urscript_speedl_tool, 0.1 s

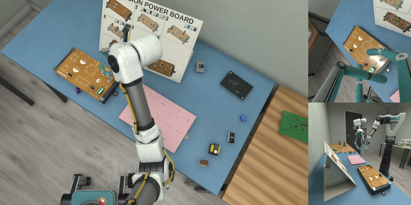R -170 761 449, -55 76 35, 67 65 -35, 56, tips 0 54 154, 21 12 200, -21 12 199. Base. Camera 983, 3 94 34, 100 -3 0

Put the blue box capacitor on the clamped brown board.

speedl(in_tool([-0.002, 0.059, 0.063, 0.00, 0.00, 0.00]), a=5)
rq_move(174)
set_thumb([0.000, 0.000, 0.000])
set_index([0.000, 0.000, 0.000])
set_middle([0.000, 0.000, 0.000])
set_base([0.000, 0.000, 0.00])
